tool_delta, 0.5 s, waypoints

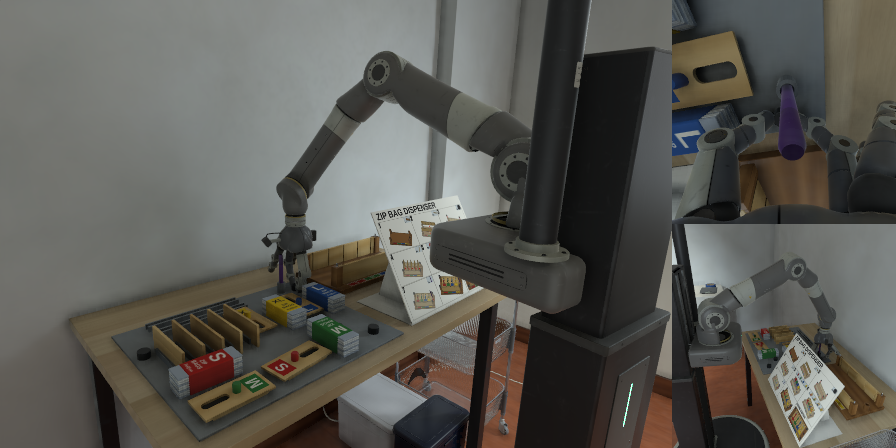R -111 464 1173, 0 100 0, -50 0 87, 22, tips 0 -25 176, 30 120 161, 0 20 178, -30 120 161. Base. Camera 493, 0 24 97, 100 -2 0

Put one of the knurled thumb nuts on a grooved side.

R490512444500501437485t500507498i500486510m500490497r500484510 B500500500
